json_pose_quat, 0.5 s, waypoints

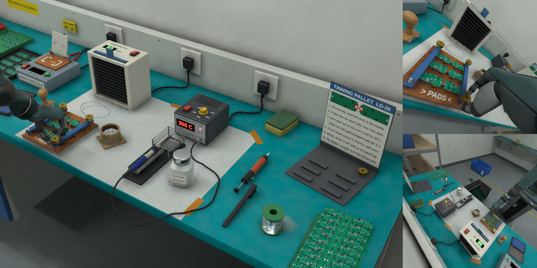R 508 8 48, 0 0 -100, 100 -1 0, 9, tips 15 30 124, 15 63 125, 7 45 70. Base. Camera 172 -1169 917, 47 65 -60, 81 -59 0
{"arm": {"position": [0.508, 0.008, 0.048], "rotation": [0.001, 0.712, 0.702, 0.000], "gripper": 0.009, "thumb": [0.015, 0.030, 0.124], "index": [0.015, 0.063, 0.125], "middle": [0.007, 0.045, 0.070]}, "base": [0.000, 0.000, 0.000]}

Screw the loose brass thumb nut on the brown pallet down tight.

{"arm": {"position": [0.508, 0.008, 0.049], "rotation": [0.002, 0.714, 0.700, 0.003], "gripper": 0.013, "thumb": [0.003, 0.028, 0.124], "index": [0.027, 0.065, 0.125]}}
